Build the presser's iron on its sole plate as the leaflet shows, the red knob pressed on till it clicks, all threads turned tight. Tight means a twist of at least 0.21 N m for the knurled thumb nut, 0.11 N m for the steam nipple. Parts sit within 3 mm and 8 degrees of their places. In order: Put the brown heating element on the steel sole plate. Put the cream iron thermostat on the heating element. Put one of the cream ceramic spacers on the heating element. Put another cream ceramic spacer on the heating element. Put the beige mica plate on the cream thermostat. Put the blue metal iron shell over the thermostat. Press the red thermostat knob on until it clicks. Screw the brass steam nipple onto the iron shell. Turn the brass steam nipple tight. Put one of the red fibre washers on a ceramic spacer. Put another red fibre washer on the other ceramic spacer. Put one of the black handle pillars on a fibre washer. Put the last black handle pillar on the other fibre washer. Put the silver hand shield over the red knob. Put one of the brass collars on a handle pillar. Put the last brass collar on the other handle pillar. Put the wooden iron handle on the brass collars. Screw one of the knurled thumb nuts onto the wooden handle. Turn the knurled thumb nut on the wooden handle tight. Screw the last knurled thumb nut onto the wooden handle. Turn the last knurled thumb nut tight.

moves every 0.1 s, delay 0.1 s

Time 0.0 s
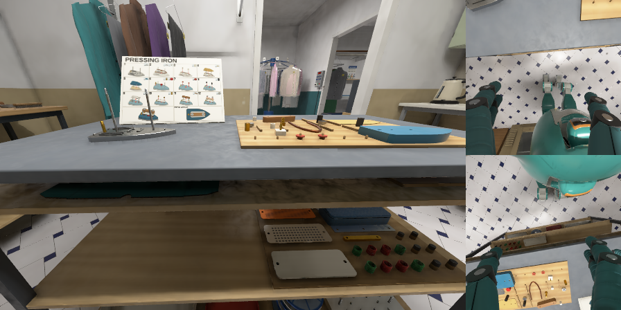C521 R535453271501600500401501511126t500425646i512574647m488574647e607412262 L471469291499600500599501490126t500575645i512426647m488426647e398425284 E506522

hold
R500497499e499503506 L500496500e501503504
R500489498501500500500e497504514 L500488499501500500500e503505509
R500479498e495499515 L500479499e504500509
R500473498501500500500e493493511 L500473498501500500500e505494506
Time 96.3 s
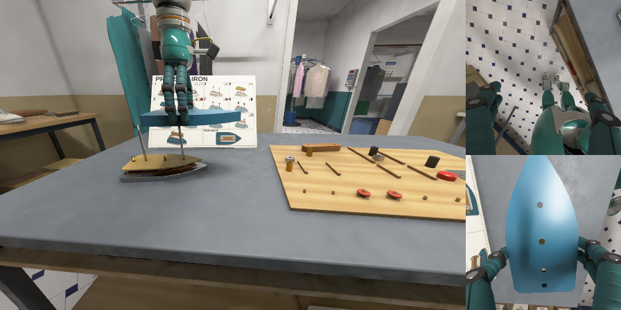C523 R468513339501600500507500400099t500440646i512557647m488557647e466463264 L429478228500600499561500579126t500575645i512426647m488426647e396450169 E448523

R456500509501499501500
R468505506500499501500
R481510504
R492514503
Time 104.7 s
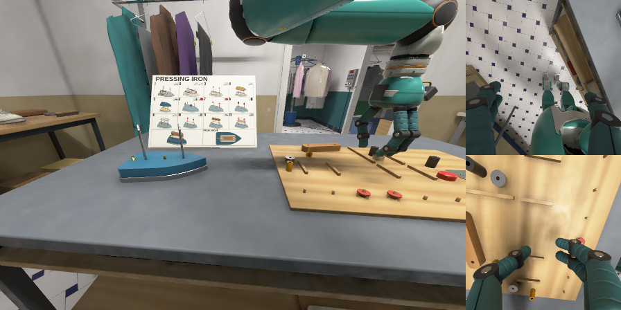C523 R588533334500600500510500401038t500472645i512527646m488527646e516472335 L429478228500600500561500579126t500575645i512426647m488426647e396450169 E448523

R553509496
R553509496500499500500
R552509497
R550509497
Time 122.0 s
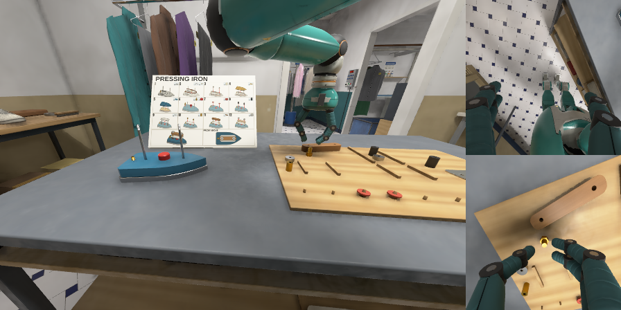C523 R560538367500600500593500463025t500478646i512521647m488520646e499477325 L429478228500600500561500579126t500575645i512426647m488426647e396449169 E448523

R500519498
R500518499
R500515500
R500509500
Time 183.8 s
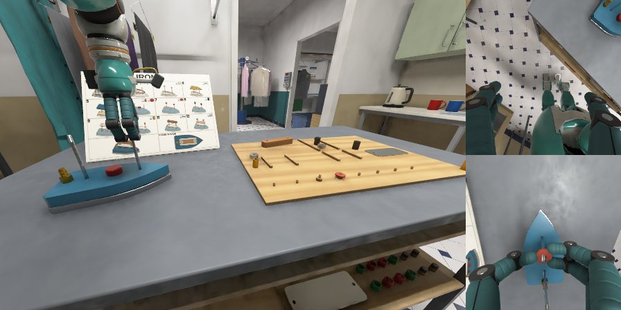C522 R447526332502600497537496407012t500483629i512513630m488513630e469462263 L432477233500600500562500579126t500575645i512426647m488426647e399448174 E448523

R500528500
R500526500e500509502
R500521499
R500514500t500502499i500498499m500499499
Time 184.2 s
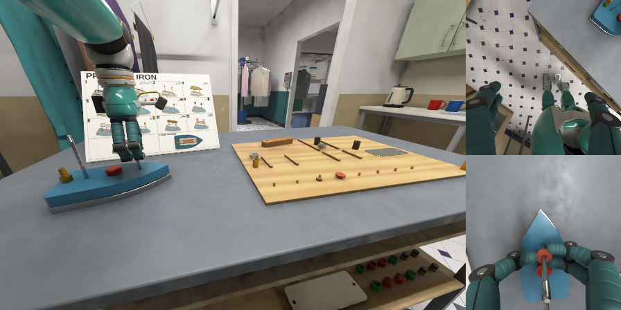C522 R447538332502600497537496407012t500483629i512513630m488513630e469467264 L432477233500600499562500579126t500575645i512426647m488426647e399448174 E448523

R500508500t500501500i500499500m500499500
Rt500499500i500501500m500501500
Rt500498500i500502500m500502500
Rt500496500i500504500m500504500
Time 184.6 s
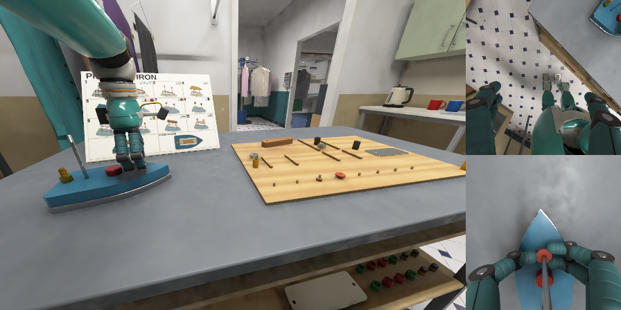C522 R447542332502600497537496407014t500482629i512514631m488513631e469469264 L432477233500600499562500579126t500575645i512426647m488426647e399448174 E448523

Rt500496500i500505500m500505500
Rt500495500i500507500m500507500
Rt500497500
Rm500504500
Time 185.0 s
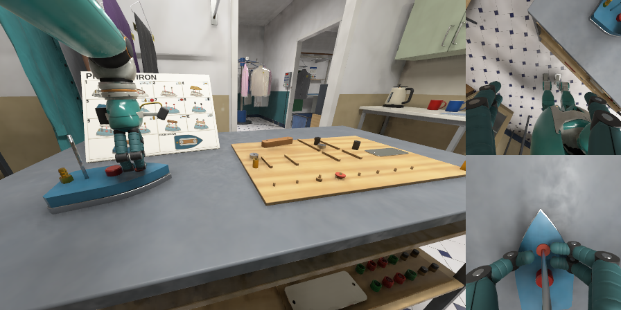C522 R447542332502600497537496407023t500478629i512519631m488518631e469469264 L432477233500600499562500579126t500575645i512426647m488426647e399448174 E448523

hold
hold
hold
R500492500
R500481500t500502500m500499500
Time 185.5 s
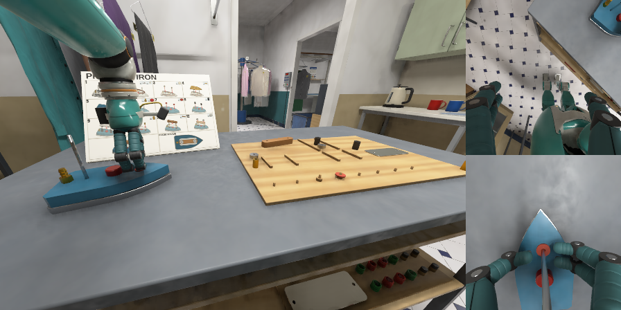C522 R447541332502600497537496407028t500476629i512522631m488522631e469468264 L432477233500600499562500579126t500575645i512426647m488426647e399448174 E448523

R500467500i500499500
R501457500
R503450501m500499500
R508452500500501500500i500499500
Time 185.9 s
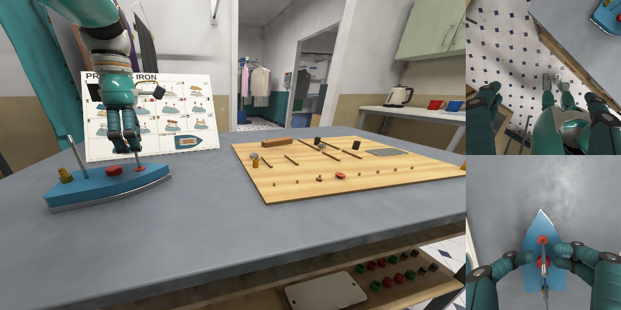C522 R447528332502600497537497407026t500478629i512521631m488521631e469463263 L432477233500600499562500579126t500575645i512426647m488426647e399448174 E448523

R525472500500504500500
R544495501500507500500e501493492
R553509501500508500500e500498494
R554511502500508500500
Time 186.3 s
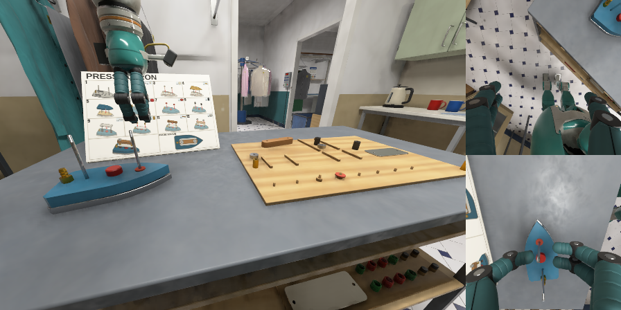C522 R461517332501600497530497405025t500478629i512521631m488521631e470456259 L432477233500600499562500579126t500575645i512426647m488426647e399449174 E448523

R554513501500509499500
R553512501500509499500
R553512501500508499500
R554512502501508499500
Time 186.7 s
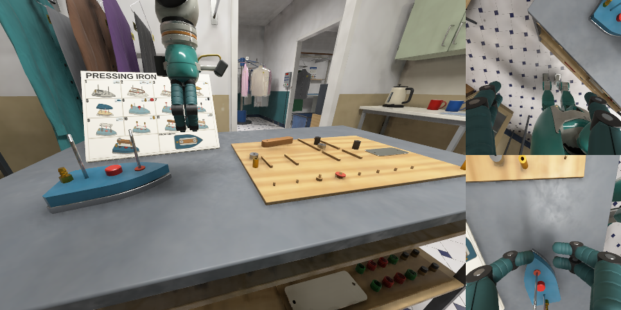C522 R482521332500600497519497402025t500478629i512520631m488521631e470457260 L432477233500600500561500579126t500575645i512426647m488426647e399448174 E448523

R554512502501509500500e500500520
R554512502500509500500e501499526
R553512501500508499500e502502530
R553512501501508499500e504504534
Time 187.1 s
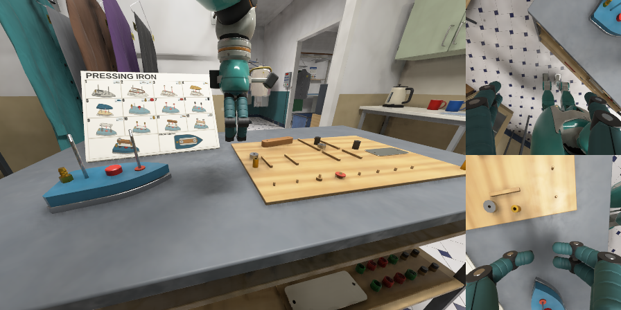C522 R505526333500600498506498400025t500478629i512520631m488521631e470457269 L432477233500600500561500579126t500575645i512426647m488426647e399448174 E448523

R554513501501509500500
R554512502501509500500
R554512502500508499500
R553512501500508499500
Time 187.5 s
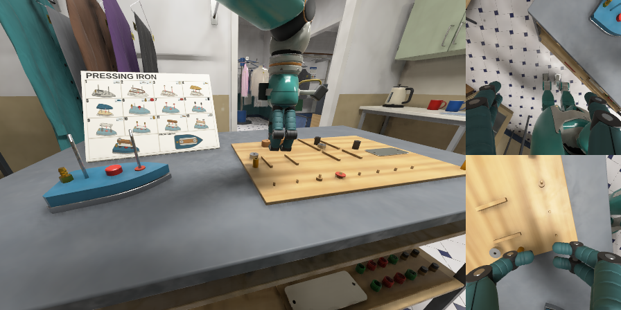C522 R532532334500600499492499400025t500478629i512520631m488521631e474460292 L432477233500600500562500579126t500575645i512426647m488426647e399448174 E448523

R553512501501509500500
R553512502501509500500e530510552
R551511501500508500500
R546510501500507500500
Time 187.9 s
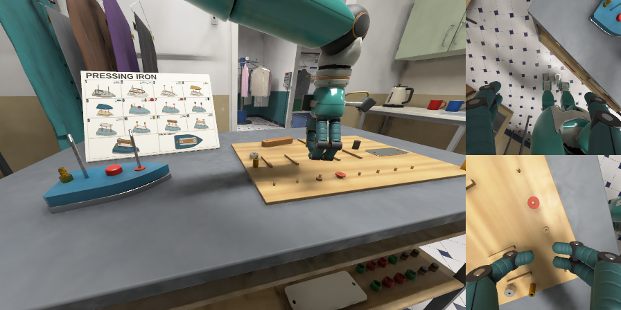C522 R555537334499600500479499402025t500478629i512520631m488521631e487465315 L432477233500600500562500579126t500575645i512426647m488426647e399448174 E448523

R536508501501505499500
R524505501501504499500
R511502500
R503501500
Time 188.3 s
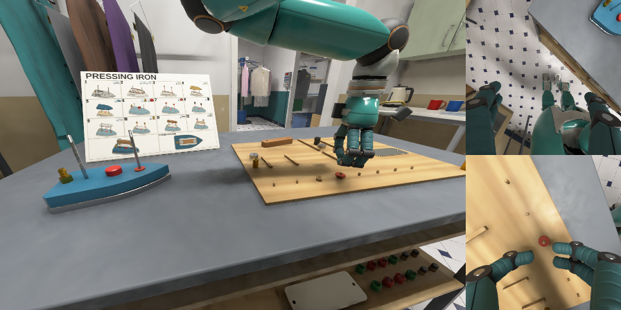C522 R568540334500600500472500404025t500478629i512520631m488521631e496469324 L432477233500600500562500579126t500575645i512426647m488426647e399448173 E448523

hold
hold
R498506500498500500500
R497513500497500501500
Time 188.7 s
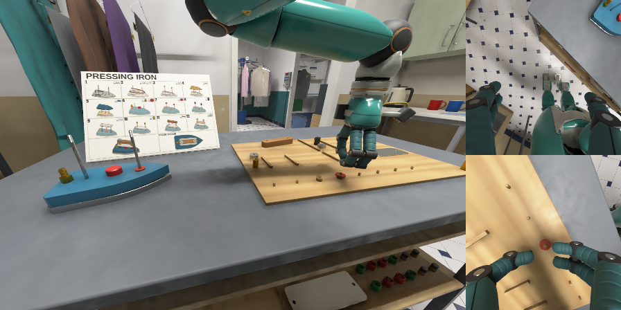C522 R569541335500600500472500404025t500478629i512520631m488521631e496469324 L432477233500600499561500579126t500575645i512426647m488426647e399448174 E448523

R498517500
R499518500499499501500
R499517500
R500515500500500500500
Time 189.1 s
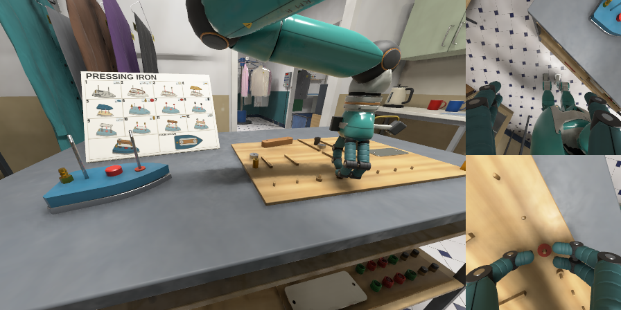C522 R568549334499600497473496404025t500478629i512520631m488521631e496475324 L432477233500600499562500579126t500575645i512426647m488426647e399448174 E448523

R500509499
hold
hold
Rt500503501i500496500m500496500
Rt500504501i500495500m500495500
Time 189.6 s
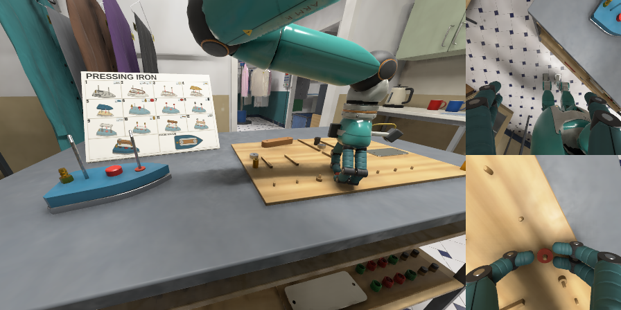C522 R568551334499600497472497404024t500479629i512520631m488520631e496476324 L432477233500600499562500579126t500575645i512426647m488426647e399448174 E448523

Ri500495500m500495500
Rt500503501i500495500m500495500
Ri500496500m500496500
Rt500503501
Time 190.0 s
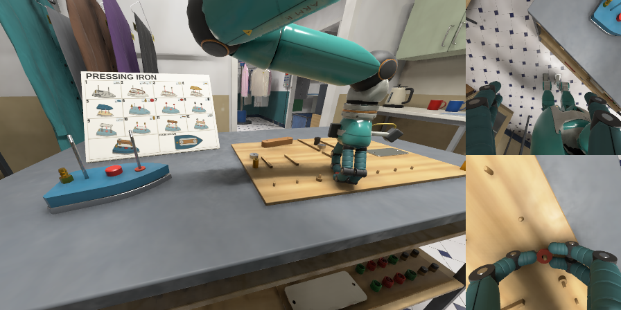C522 R568551334499600497472497404015t500483629i512515631m488515631e496476324 L432477233500600499562500579126t500575645i512426647m488426647e399449174 E448523

Rt500499500i500499499m500499499
Rt500501499i500498499m500498499
hold
Rt500503499i500497499m500497499
hold
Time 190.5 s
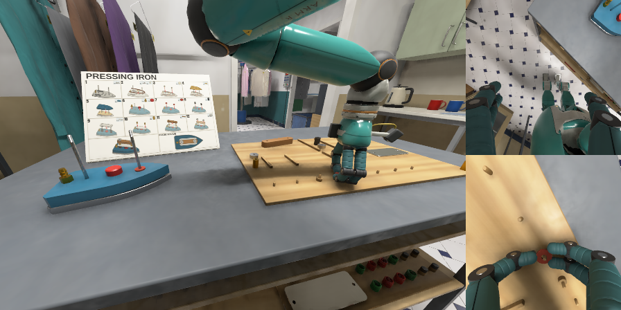C522 R568551334499600497472497404013t500483628i512513630m488513630e496476324 L432477233500600499562500579126t500575645i512426647m488426647e399449174 E448523

hold
R500492500
R498483500
R489475500500499500500
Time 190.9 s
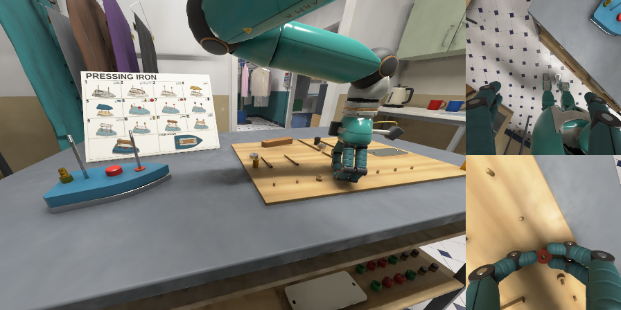C522 R568549334499600497472497404012t500483628i512513630m488513630e496475324 L432477233500600499562500579126t500575645i512426647m488426647e399449174 E448523

R477472498500497500500
R462477496500495500500
R452485495499494500500e465480456
R448488494499493500500
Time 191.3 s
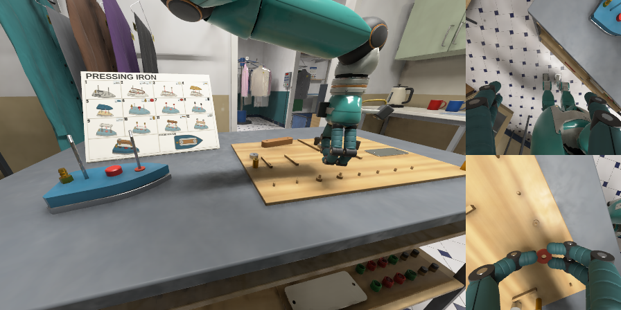C522 R552538333499600497479497402012t500483628i512513630m488513630e484465310 L432477233500600499562500579126t500575645i512426647m488426647e399448174 E448523

R448489495500493500500
R448489495500493500500
R447489495500493500500
R447489495499493500500
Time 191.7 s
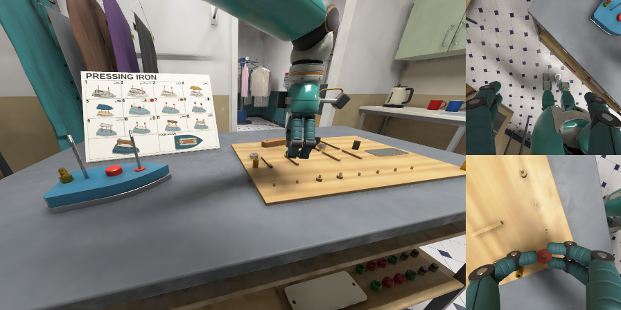C522 R533534331500600497488497401012t500483628i512513630m488513630e475461292 L432477233500600499562500579126t500575645i512426647m488426647e399448174 E448523

R448489495499493500500
R448489495500493501500e494492457
R448489495500493501500
R448489494500493500500
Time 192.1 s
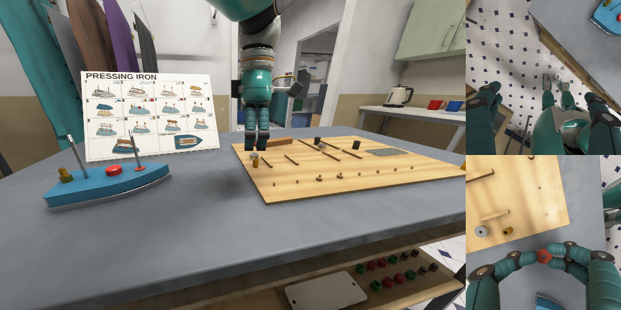C522 R510529329500600497498497400012t500483628i512513630m488513630e470458271 L432477233500600499561500579126t500575645i512426647m488426647e399448174 E448523

R448488495500494500500
R448489495499494501500
R448489495499493501500e502495482
R448489495500493500500e503489485
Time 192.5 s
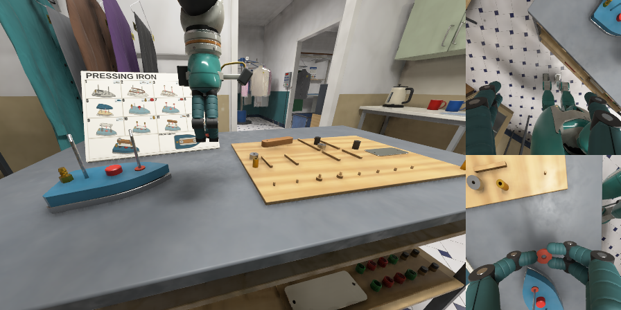C522 R484523326501600496510496401012t500483628i512513630m488513630e470457255 L432477233500600499562500579126t500575645i512426647m488426647e399448174 E448523

R447488495500493501500e503486490
R448489495500493501500e502490495
R448490495500493501500e501496499
R447492495500493501500e500499502
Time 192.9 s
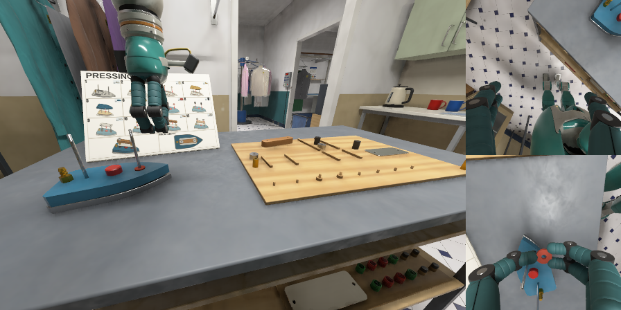C522 R464519324501600496519496402012t500483628i512513630m488513630e471453253 L432477233500600499562500579126t500575645i512426647m488426647e399448174 E448523

R447494495500493501500e499501507
R447498495500493500500e498503512
R447499495500493501500
R450503495500494501500
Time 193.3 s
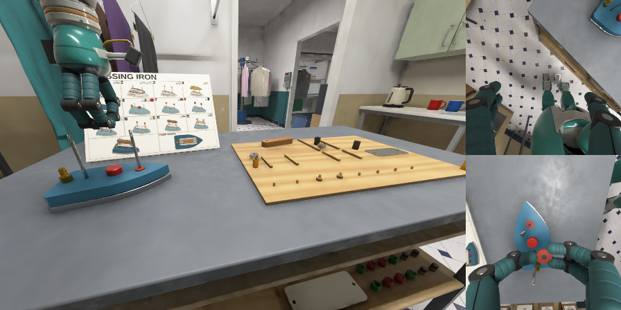C522 R441517322502600497529496404012t500483628i512513630m488513630e471454255 L432477233500600500562500579126t500575645i512426647m488426647e399448174 E448523

R455505496500494501500
R466505498500495501500
R478504499500497501500
R489502499
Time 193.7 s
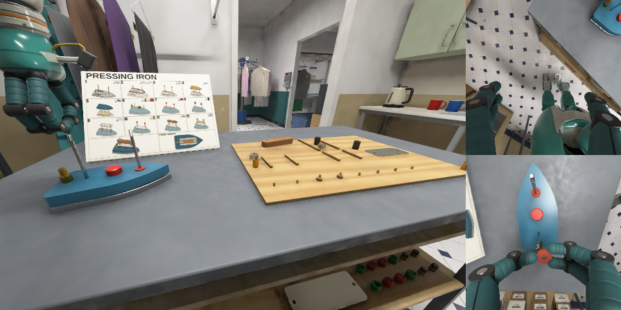C522 R423519320502600496537496407012t500483628i512513630m488513630e470456264 L432477233500600499562500579126t500575645i512426647m488426647e399448174 E448523

hold
hold
hold
hold
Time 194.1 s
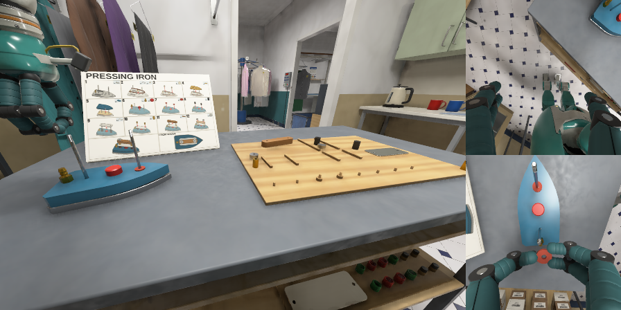C522 R422519320501600497537496407012t500483628i512513630m488513630e470457266 L432477233500600500562500579126t500575645i512426647m488426647e399448174 E448523

R501501502
R503502503
R504502504
R504502503500500501500
R504502504
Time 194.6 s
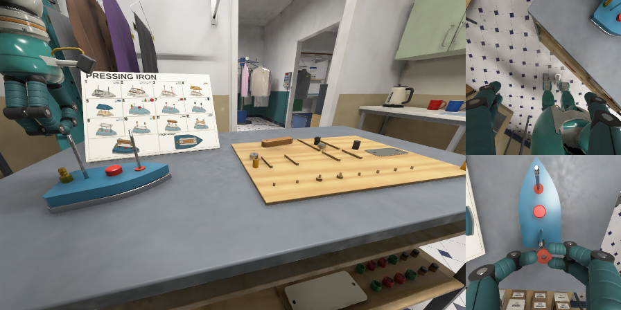C522 R423520321501600497537496407012t500483628i512513630m488513630e470457266 L432477233500600499561500579126t500575645i512426647m488426647e399448174 E448523

R503503503
R502504502
R501505501
R501505501
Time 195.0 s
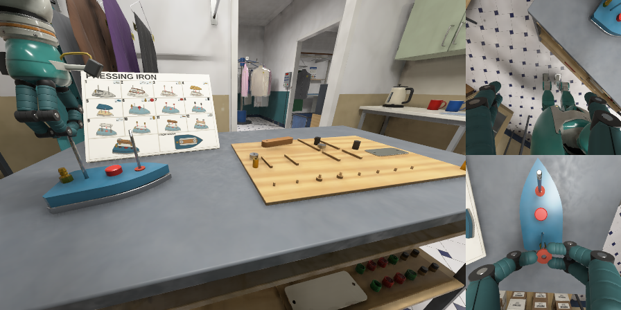C522 R424521322501600496537497407012t500483628i512513630m488513630e470458266 L432477233500600499561500579126t500575645i512426647m488426647e399448174 E448523

R500505500
R500505500
R500505500
R500503500
